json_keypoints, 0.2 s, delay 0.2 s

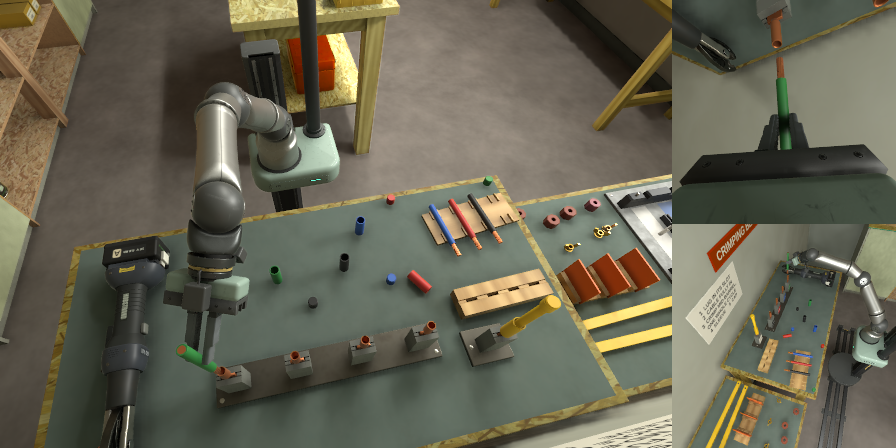R 805 -166 1381, 78 -30 -55, 37 93 1, 15. Base. Camera 958 6 1938, -51 12 -85, 21 98 1
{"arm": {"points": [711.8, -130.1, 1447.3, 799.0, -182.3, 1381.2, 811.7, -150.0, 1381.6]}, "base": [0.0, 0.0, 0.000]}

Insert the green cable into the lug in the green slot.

{"arm": {"points": [714.0, -133.2, 1447.2, 803.9, -179.1, 1381.3, 811.2, -160.2, 1381.4]}, "base": [0.0, 0.2, 0.000]}
